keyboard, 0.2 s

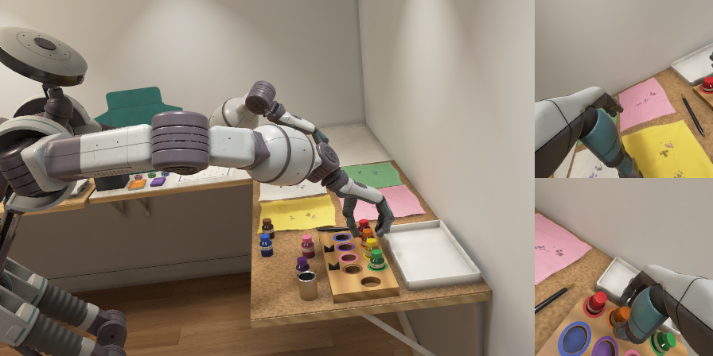R 192 689 1367, 1 100 1, 100 -1 1, 43, tips 21 26 154, 30 89 155, 5 90 154. L 52 572 1698, 0 100 0, -97 0 -23, 119, tips 22 14 152, 30 -130 154, 6 -130 154. Base. Camera 759, -4 34 94, 99 13 0

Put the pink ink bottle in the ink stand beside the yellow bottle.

R> r12
